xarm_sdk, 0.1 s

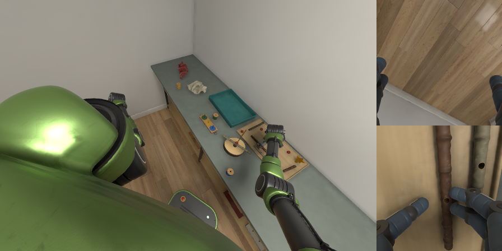R 720 -203 32, -3 2 -100, -88 47 4, 26, tips 0 -22 145, 12 21 146, -12 21 146. L 283 730 73, 0 0 -100, -100 0 0, 126, tips 0 75 145, 12 -74 147, -12 -74 147. Base. Camera 95 40 856, 48 30 -83, 53 -85 0
right.set_servo_cartesian([720.4, -202.8, 32.0, 177.7, 0.1, -118.3])
right.set_gripper_position(177)
right.move_thumb(0.0, -22.3, 145.1)
right.move_index(11.5, 21.4, 146.3)
right.move_middle(-11.5, 20.8, 146.2)
left.set_servo_cartesian([283.4, 729.9, 73.0, 179.9, -0.1, -90.0])
left.set_gripper_position(850)
left.move_thumb(0.0, 75.2, 145.4)
left.move_index(11.5, -74.1, 146.5)
left.move_middle(-11.5, -74.1, 146.5)
base.move(0.0, 0.0, 0.0)

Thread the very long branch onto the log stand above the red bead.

right.set_servo_cartesian([714.0, -206.6, 41.1, 177.8, 0.1, -118.3])
right.set_gripper_position(178)
right.move_thumb(0.0, -22.5, 145.2)
right.move_index(11.5, 21.7, 146.4)
right.move_middle(-11.5, 21.8, 146.2)
left.set_servo_cartesian([283.5, 729.9, 73.0, 179.9, -0.1, -90.0])
base.move(0.1, 0.0, 0.0)
